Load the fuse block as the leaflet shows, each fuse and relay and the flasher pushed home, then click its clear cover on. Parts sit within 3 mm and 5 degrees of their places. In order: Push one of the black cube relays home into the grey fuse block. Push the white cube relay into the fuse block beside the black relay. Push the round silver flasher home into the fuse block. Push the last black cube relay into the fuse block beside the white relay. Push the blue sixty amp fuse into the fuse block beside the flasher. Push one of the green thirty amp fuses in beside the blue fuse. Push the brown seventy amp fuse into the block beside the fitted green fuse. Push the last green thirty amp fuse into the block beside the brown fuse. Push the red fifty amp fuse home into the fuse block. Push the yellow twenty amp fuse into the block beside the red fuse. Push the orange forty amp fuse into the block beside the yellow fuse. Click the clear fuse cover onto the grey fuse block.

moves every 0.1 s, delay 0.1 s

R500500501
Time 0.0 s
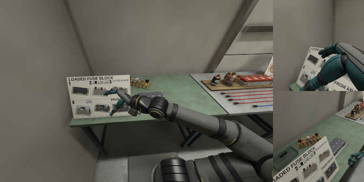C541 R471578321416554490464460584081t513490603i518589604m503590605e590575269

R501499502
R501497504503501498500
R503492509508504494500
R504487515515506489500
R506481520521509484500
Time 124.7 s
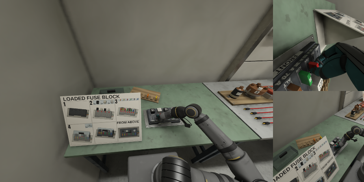C541 R543635343494582557401504483002t513532604i516547605m504546605e603616255

R500511502
hold
hold
R500502501
R499497501
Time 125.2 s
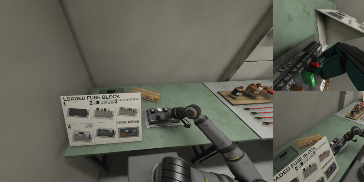C541 R543637343494582557401504483002t512532604i516547605m504546605e603616255

R499496501
R499497501500500500500
hold
R500498500
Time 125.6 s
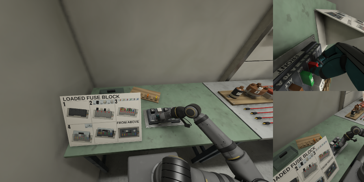C541 R543636343494582556402505483002t514532604i517547605m504546605e603616255

hold
Rt502527486i500483492m500490495
R499499500t500510497i500494498m500496499
Rt500499500i500501500m500501500
Rt500499500i500501500
R499500501t500499499i500502499m500502499
Rt500499500i500502500m500502500
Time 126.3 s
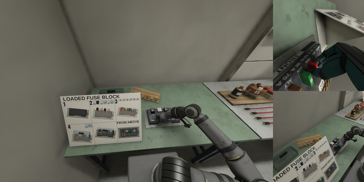C541 R543636343494582557402505483007t514529605i517549605m504548606e603616255

Rt500495499i500505500m500505500
Rt499495500m500505500
Ri501502501
R500496501t499497500
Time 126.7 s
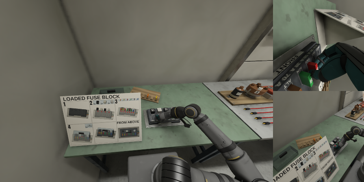C541 R543636343494582556402505483015t513526604i517553605m504553605e603616255

R500486502t499498500
R501479511500503500500
R501478528499508501500t500501500
R501483545499512501500
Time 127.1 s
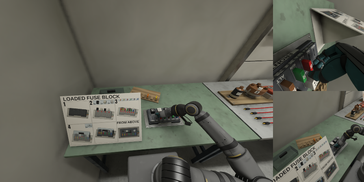C541 R543631345496582556401505485017t513524604i518553606m504554605e603614257

R500489558499516502500e498474542
R500494565499518502500e495475545
R501499569499519502500e491476547
R501502568499519502500e487477546
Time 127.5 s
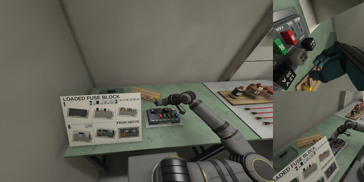C541 R543627365504584554400502504016t513525604i518553606m504554605e603604271

R501506564500518501500e485483544
R501509556500516501500e485488538
R501512545500513501500
R501511531500509501500
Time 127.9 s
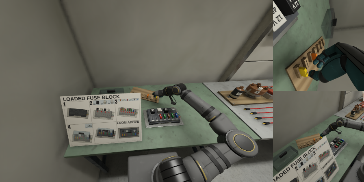C541 R544630387514585551403501525016t513525604i518553606m504554605e598598287

R501507517
R501503507501502500500
hold
hold
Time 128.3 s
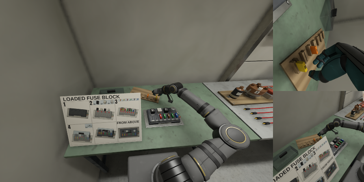C541 R545632393516585550405500531016t513525604i518553606m504554605e595597293

R500500500
R500504500t500498500i500503500m499502500
R500512500
R500519500
R500522500m500501500
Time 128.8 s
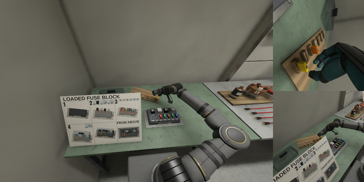C541 R545634393516585551405500531019t513524604i518555606m503555605e595597293

R500519500
R500512500
hold
hold
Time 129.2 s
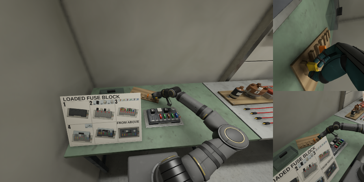C541 R545640393516585551405500531021t513523604i518556606m503556605e596599292

hold
Rt500502500i500496500m500497500
Rt500505500i500493500m500495500
Rm500495500
Rt500504500i500493499m500494499
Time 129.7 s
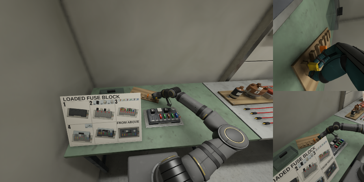C541 R545641393516585550405500531016t513525604i518553606m503554605e596599293

Rt500504500i500493499m500494499
Rt500504500i500494500m500495500
Rt500499500i500500499m500496500
Rt500502499i500497499m500501500
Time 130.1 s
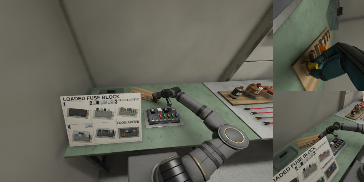C541 R545641393516585551405500531006t513528605i518547606m503547605e596599293

Rt500507498i499495498m500500499
Rt501512497i499493498m500499499
R500499500t501511497i499492497m500497499
R500491498t501511497i500491497m501496499
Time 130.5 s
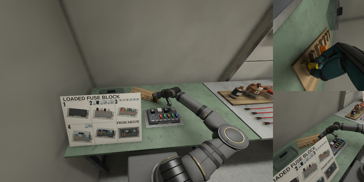C541 R545641393516585550405500531005t513529604i517547606m503547605e596599293

R499482495500499500500m501496498
R498474484500496500500
R496472470500493501500e508499479
R493472456500490501500e512504470
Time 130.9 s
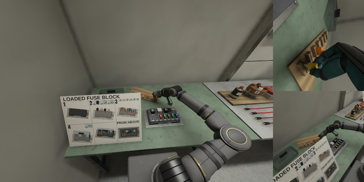C541 R544636390516585551404500529005t513529605i518546606m504547605e596597291

R492473447500488502500
R491476441500486502500
R491479439500485502500
R490485437500485501500
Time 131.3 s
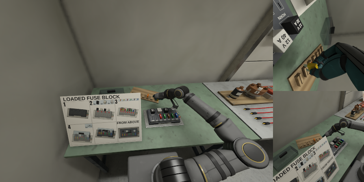C541 R541626373507585553401498516005t513529605i519546606m504547605e601599279

R490491437500485501500
R491503442499486501500
R492514451499488502500
R494522467499491501500e502528477
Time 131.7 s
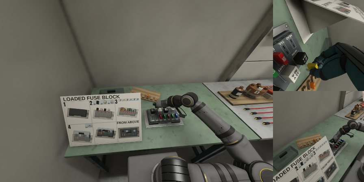C541 R538622351497584554400497499005t513529605i519546606m504547605e603606264

R497525482499495501500
R499519493
hold
hold
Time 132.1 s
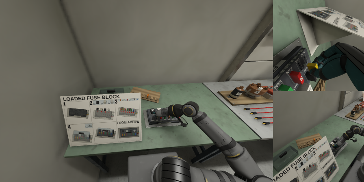C541 R536630342491584553401496491005t513529605i519546606m504547605e603614258

Rt502511496
hold
hold
R499502501499502499500
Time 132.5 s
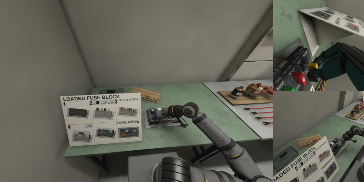C541 R536631342491585553401496491005t513529604i519546606m504547605e603614257

R499505502499504499500
R499506502499504499500
R500506501
R500505501
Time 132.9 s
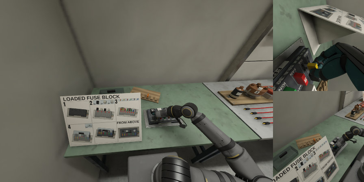C541 R536632342494585552400496494005t513529604i519546606m504547605e603612257

R500505501
hold
hold
hold
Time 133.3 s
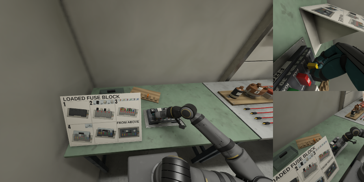C541 R536634342494585552400497495005t513529604i519546606m504547605e603613257

R500502501499500499500t503515495i498490495m500496498
R500503501t504525488i498483491m500492496
R500505501t506534481i498477487m500489494
R499507501t506534480i499477487
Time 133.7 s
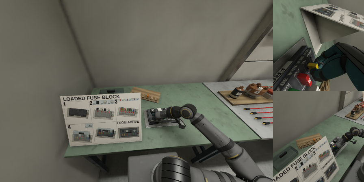C541 R536634342495586552400497495003t513530604i517545605m504546604e603612257

R499509501t507534481
R500509502
R500510502
R500511502
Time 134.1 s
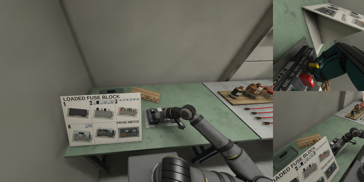C541 R536636342495585552400497495003t512531604i517545605m503546604e603613257

hold
hold
R500501501t506533481
R500497501
R500496501
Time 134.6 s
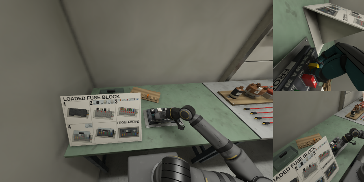C541 R536637342495585552400497495003t512531604i517545605m503546604e603613257

hold
hold
hold
R499498500t502518493i499487495m501494498
R499499501t499500500i500499500m500499500
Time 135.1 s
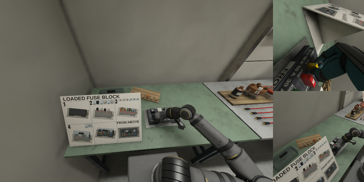C541 R536636342495586551400497495003t512531604i517545605m503546604e603613257

Rt500499500i500501500m500501500
Rt500499499i501502499m500502499
Rt500499499i500502499m500502499
Rt500499500i500503500m500503500
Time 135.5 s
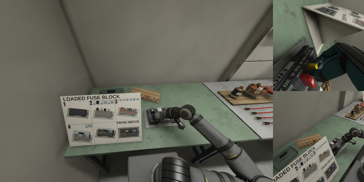C541 R536636342495586551400497495007t513527604i517547605m503548605e603612257

Rt500497500i500506500m500504500
R499499500t500497501m500504501
R499491501t500497500
R499482505500501500500
